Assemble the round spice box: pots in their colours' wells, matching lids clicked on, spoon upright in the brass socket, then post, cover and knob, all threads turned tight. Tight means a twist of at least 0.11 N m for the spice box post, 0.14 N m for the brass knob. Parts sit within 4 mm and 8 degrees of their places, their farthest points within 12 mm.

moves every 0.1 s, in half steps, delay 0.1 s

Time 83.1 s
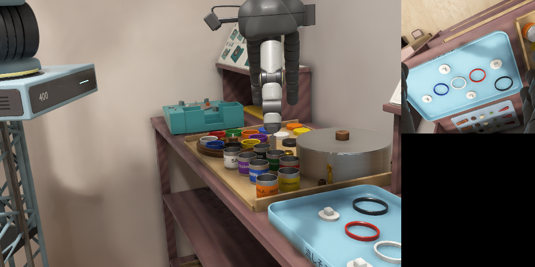C515 R525535423500600500519500598152t500408676i530590678m500590678r470590678e436398456

hold
Ri500503499r500503499
Ri500513494r500513494
Ri500520490r500520490
Ri500528482r500528482
Ri500522485r500522485
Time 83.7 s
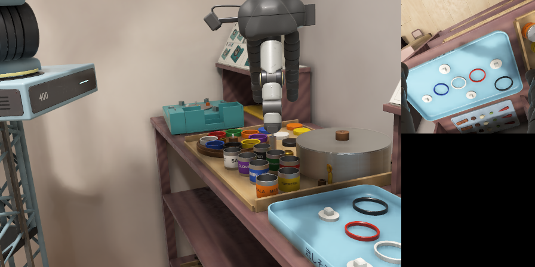C515 R525535423500600500519500598152t500408676i530605672m500590678r470605672e436398456

Ri500515489r500515489
Ri500508494r500508494
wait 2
R501500503t500504500m500497500
R500500507t500507500m500493500
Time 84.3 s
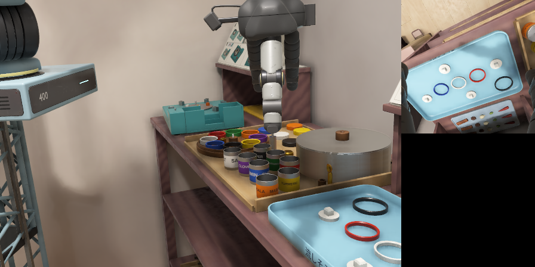C515 R525535423500600500519500598152t500407676i530624658m500590678r470624658e436398456

R501500517t500510500m500490500
R500502526500502500500t500511500m500489500
R500504540t500510499m500490499
R500508549503504499500t500508499m500489499
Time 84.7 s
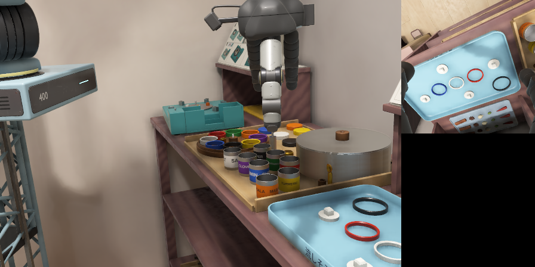C515 R525535426501600500519500598139t500417676i530624658m500580679r470624658e436398457

R500512559503504499500t500507499m500490499
R501518569503504499500t500506500m500489500
R503526582503504499500t500507500m500489500
R502532591503506499500t500507500m500488500
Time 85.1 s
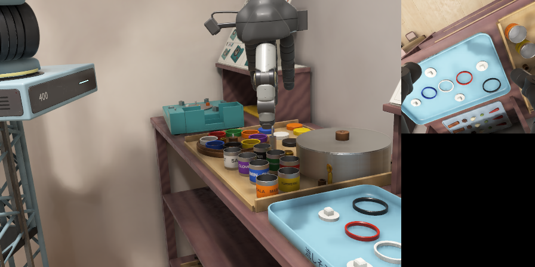C515 R525538438501600501522499598117t500426676i530624658m500567678r470624658e437396461

R502538598503506499500t500508500m500488500
R503544604503506499500t500509500m500488500
R502550605503506499500t500509500m500488500
R503554604503506499500t500509500m500488500
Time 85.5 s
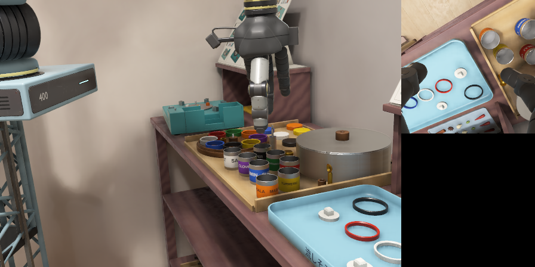C515 R525544455501600503525497597098t500433676i530624658m500555678r470624658e442396467

R502556598504506500500t500509500m500495500
R501556593504506500500t500510500m500495500
R501554581504506498500t500510500m500496500
R502550572t500510500
